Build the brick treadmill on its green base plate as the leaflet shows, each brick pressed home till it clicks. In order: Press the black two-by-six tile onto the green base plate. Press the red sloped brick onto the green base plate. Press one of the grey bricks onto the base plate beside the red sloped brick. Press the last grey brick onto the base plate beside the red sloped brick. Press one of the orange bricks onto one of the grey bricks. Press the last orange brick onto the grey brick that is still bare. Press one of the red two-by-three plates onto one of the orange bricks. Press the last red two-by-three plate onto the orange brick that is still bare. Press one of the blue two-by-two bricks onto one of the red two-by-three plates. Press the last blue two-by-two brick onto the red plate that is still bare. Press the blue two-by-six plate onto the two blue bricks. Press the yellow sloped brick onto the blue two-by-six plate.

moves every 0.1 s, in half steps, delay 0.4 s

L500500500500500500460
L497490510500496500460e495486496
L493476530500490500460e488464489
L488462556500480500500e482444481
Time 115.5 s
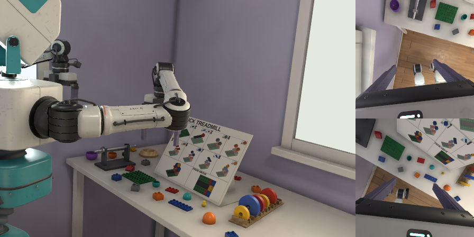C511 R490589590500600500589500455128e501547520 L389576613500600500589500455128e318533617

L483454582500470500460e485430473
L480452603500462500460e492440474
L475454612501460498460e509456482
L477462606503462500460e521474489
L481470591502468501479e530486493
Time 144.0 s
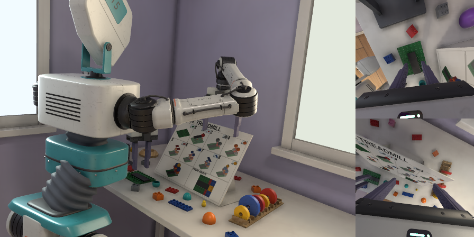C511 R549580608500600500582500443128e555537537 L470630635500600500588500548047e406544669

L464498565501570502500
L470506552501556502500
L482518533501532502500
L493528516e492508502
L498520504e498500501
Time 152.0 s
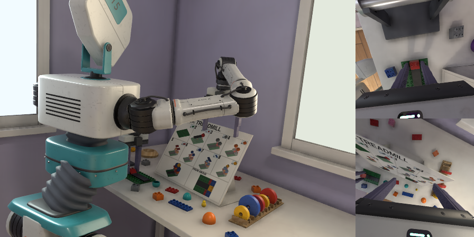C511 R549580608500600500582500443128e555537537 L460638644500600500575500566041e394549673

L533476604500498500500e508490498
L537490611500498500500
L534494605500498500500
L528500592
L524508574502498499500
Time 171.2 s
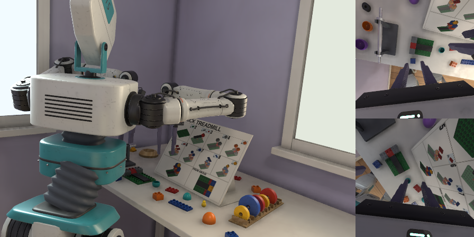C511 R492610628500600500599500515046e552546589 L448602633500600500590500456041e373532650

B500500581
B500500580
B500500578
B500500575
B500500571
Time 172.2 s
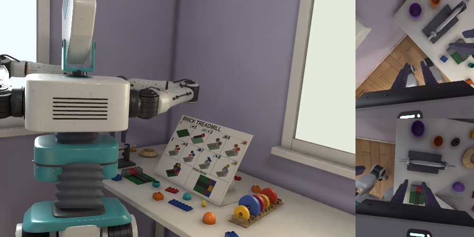C511 R439610654500600500575500566046e514546651 L400602634500600500599500511041e329532610

B500500535
R502500501 B500500528
B500500520
B500500511
R503500500 L502500501 B499500504
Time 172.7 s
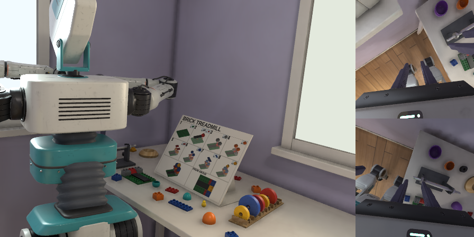C511 R418610655500600500559500580046e492546668 L383602628500600500595500532041e319532589

B492500500
B480500500
B468500500
B457500500
L501500498 B448500500
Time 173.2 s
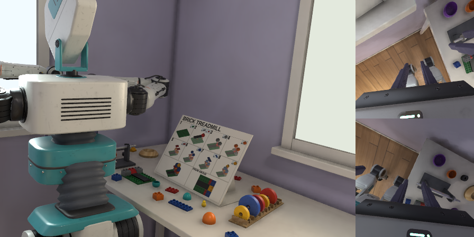C511 R411610655500600500554500584046e484546672 L378602625500600500593500538041e317532582

B442500501
B438500501
R500500500500502500500 B437500500
B438500500
B441500500
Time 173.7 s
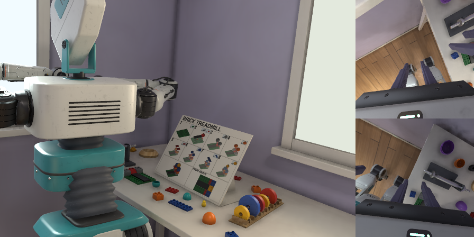C511 R422610639500600500554500584046e496546656 L390602610500600500593500538041e328532567

B447500500
B455500500
B465500500
B476500500
B488500500
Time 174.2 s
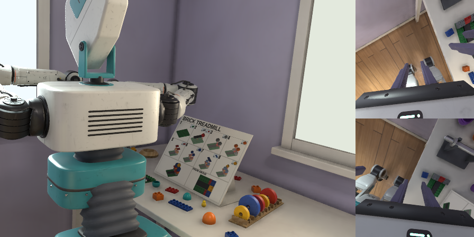C511 R443610612500600500555500584046e516546629 L410602582500600500593500538041e348532540

B497500496
B501500484
B501500468
B500500454
L503500500 B499500443
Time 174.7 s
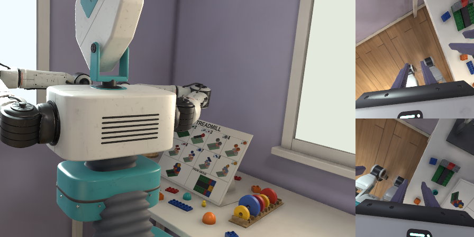C511 R453610598500600500555500584046e526546615 L420602568500600500593500538041e358532526

B499500435
R503500499 B499500431
L502500501 B500500431
B500500436
B500500445
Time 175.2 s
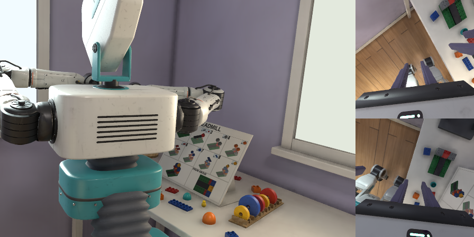C511 R466610599500600500565500576046e541546606 L430602574500600500597500525041e363532540

L498500499 B500500457
R498500499 B500500471
R497500501 B500500487
R496500501 L498500501
hold
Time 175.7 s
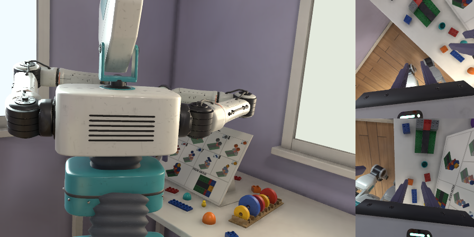C511 R494610594500600500583500556046e569546580 L452602580500600500600500499041e380532566

L498500499
R502500501
hold
hold
R495524488 L479500500
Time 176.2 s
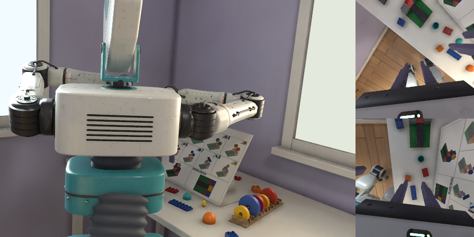C511 R497610593500600500585500553046e570546578 L455602580500600500600500495041e381532568

R488548476 L456500502
R483564466 L439500503
R481570463 L434500504
R484560468 L445500503
R490540478 L462500504
R495520488 L479500502
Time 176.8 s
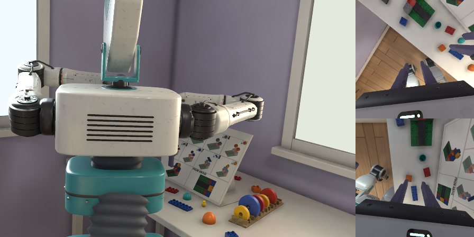C511 R496615591500600500585500553046e570548579 L450602580500600500600500495041e376532566

hold
hold
hold
R499516502
R499536502
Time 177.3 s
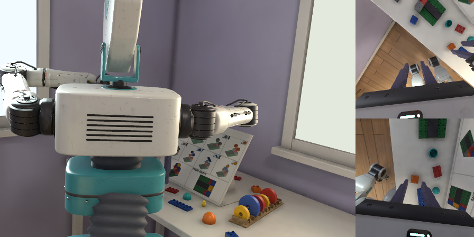C511 R492628583500600500585500553046e567554581 L437602581500600500600500495041e365534561

R500550500
R499552502
R500542500e498512501
R500528500
R500514500
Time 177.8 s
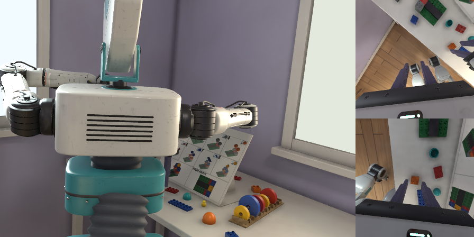C511 R492632584500600500585500553046e567556581 L437602581500600500600500495041e365534561

R500506500
R500502500
hold
hold
R500500500500500500460
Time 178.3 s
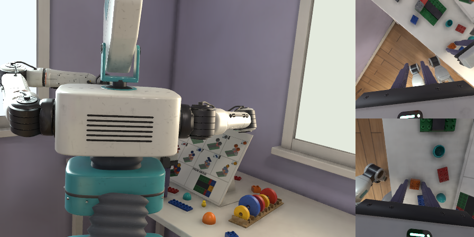C511 R492642584500600500585500553046e566560581 L437602581500600500600500495041e365534561

R500500500500500500460
R500500500500500500460
hold
R500500500500500500460
R500500500500500500490
R500500500500500500490
R500500500500500500490
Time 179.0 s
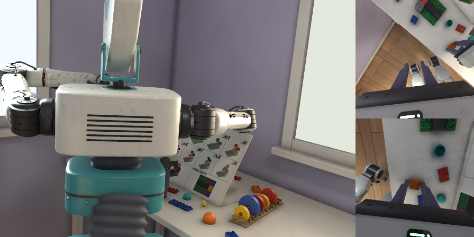C511 R492642584500600500585500553033e566560581 L437602581500600500600500495041e365534561

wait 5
R500476500
R499452504500504500500
R490434526500524500500
R478430556500548500500
R467450586498562499500
R458476609500568500500
R456492618502570501500
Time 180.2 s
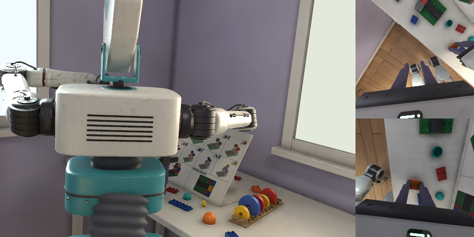C511 R492635585500600500587500550031e566556582 L437602581500600500600500495041e365534561

R453498620502570501500e432492535
R453500622502570501500e424494532
R454500622504570499500
R455502620504570499500
R457504614504566499500
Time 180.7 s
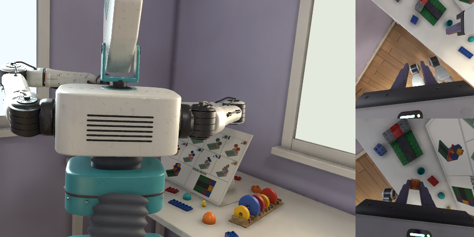C511 R483626608500600499600500498031e555554588 L437602581500600500600500495041e365534561

R464514596504552501500
R475526572504536501500
R488536540504520499500
R498536516
R501526502
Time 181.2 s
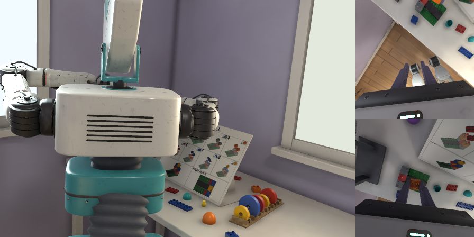C511 R470626640500600498577498437031e530554596 L437602581500600500600500495041e365534561

hold
hold
hold
R499504502
R501506502500498500500
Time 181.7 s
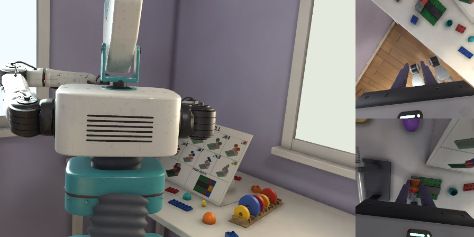C511 R466633649500600500565500424031e519558596 L438602581500600500600500495041e365534561

R499508502
R500506500
R500504500
R500504500
R500512500
R500520500
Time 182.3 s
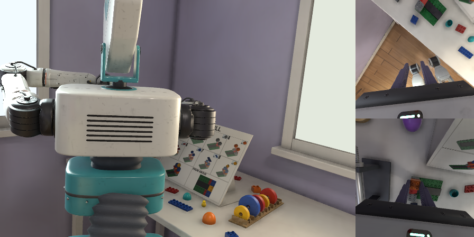C511 R466635650500600500566500425031e518559596 L437602581500600500600500495041e365534561

R500520500
hold
R500508500
R500502500
R500500500
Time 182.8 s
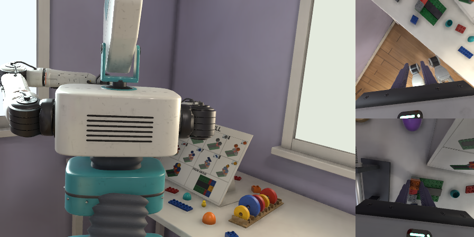C511 R466636650500600500566500425031e518560596 L437602581500600500600500495041e365534561

hold
hold
E492499
E469494
E436486
E404479
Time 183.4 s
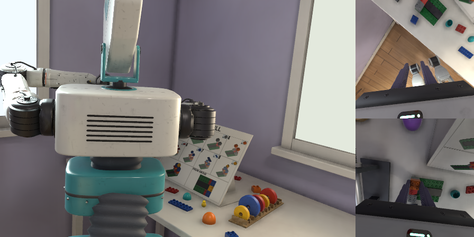C511 R466636650500600500566500425031e518560596 L437602581500600500600500495041e365534561

E383474
E376473
E387475
E412480
E448488
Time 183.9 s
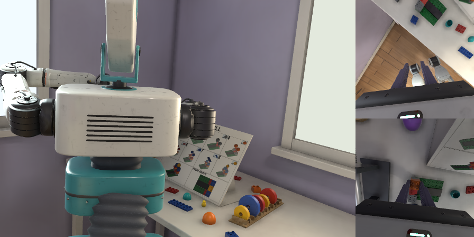C511 R466636650500600500566500425031e518559596 L437602581500600500600500495041e365534561

hold
hold
hold
hold
hold
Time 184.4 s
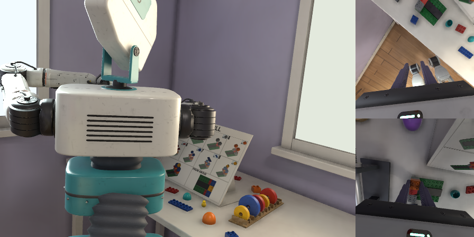C511 R466636650500600500566500425031e518559596 L437602581500600500600500495041e365534561

hold
R500500500500500500515
R500500500500500500510
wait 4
R500494500
R502476499
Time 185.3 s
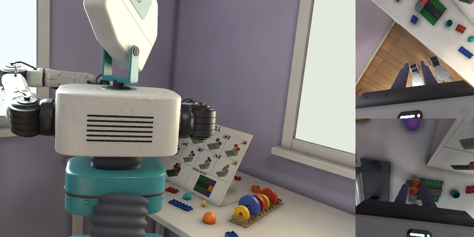C511 R466636650500600500566500425045e518559596 L437602581500600500600500495041e365534561

R506452499500504500505
R527426494500516500500
R549412488500526500500
R571410482500534500500
R585412479498538501500
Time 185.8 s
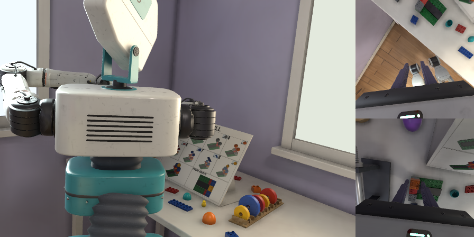C511 R467632650500600500566500425041e519557596 L437602581500600500600500495041e365534561

R591414477498540501500
R591416477497540499500
R591416477497540499500
R591416477497540499500
R594418475499538498500
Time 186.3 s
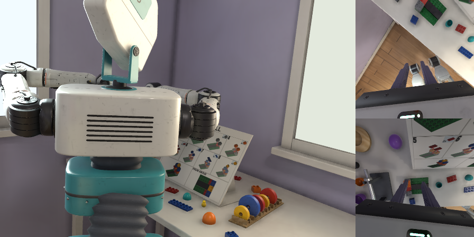C511 R481611647500600501545501411046e536547595 L437602581500600500600500495041e365534561

R596422474499538498500
R599428475497540499500e556460456
R603432475497540499500e553456451
R608440475499540498500e552462447
R611448473500540500500e550468446
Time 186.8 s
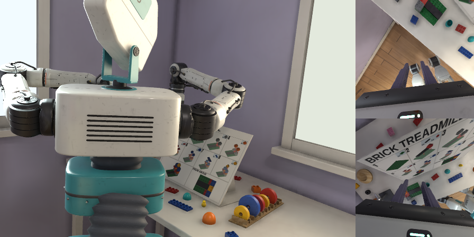C511 R509586640500600501506501400046e559537584 L437602581500600500600500495041e365534561

R614458473500538500500e549480444
R617468471499538498500e543488447
R620478472499540498500e539498452
R620488472499540498500
R619506470499538498500
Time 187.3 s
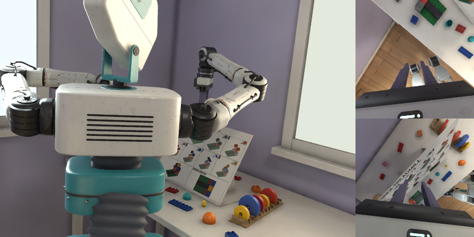C511 R535570634500600501471500404046e571529573 L437602581500600500600500495041e365534561

R617522471499538498500
R610548474500540500500
R595572477500540500500
R575594482499538498500
R555608487499538498500
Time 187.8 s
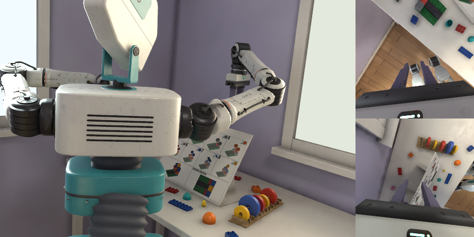C511 R568566626500600500439500421046e583530560 L437602581500600500600500495041e365534561

R536618491499538498500 L500500500
R523620496501540497500
R511620498502538499500
R503616498503536501500
R500602500500532500500
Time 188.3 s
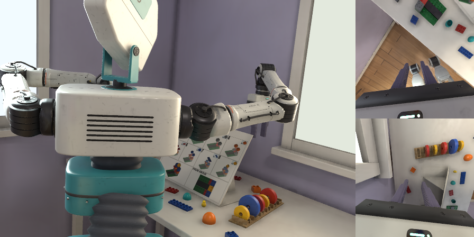C511 R593590620500600500412499453046e592545548 L437602581500600500600500495041e365534561

R498582501500524500500
R498558501503512501500
R500538500
R500518500
R500506500500500500500
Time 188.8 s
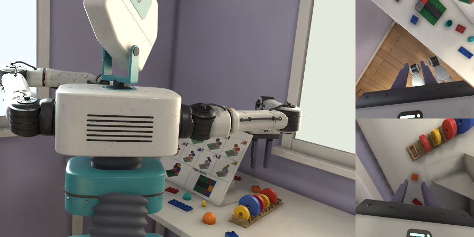C511 R595619620500600499402500482046e593550545 L438602581500600500600500495041e365534561

hold
hold
R500516504
R501534509
R500546507e491498517
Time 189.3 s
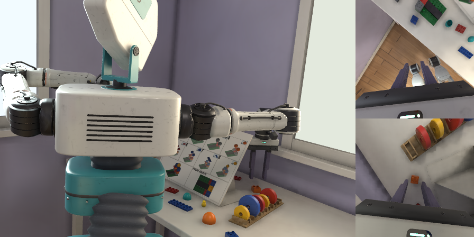C511 R595628620500600500401500488046e593551545 L438602581500600500600500495041e365534561

R499548505e493498516
R499540503e494500510
R501528502e497504506
R500514500e497502502
R500506500e498498501
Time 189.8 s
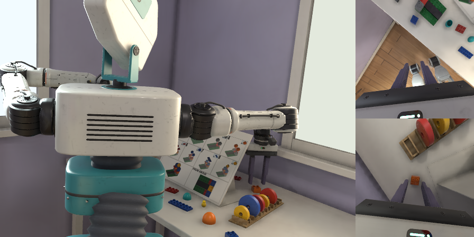C511 R595636621500600500401500488046e592551548 L438602581500600500600500495041e365534561

hold
hold
hold
R500500500500500500460
R500500500500500500460
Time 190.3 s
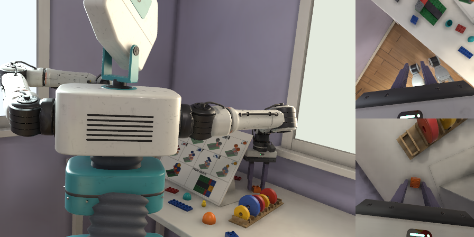C511 R595641621500600500401500488046e592551550 L438602581500600500600500495041e365534561

R500500500500500500460
hold
R500500500500500500490
R500500500500500500490
R500500500500500500490
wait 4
R502476499
R499446498
R493416500500496500500
R487394501499492498500
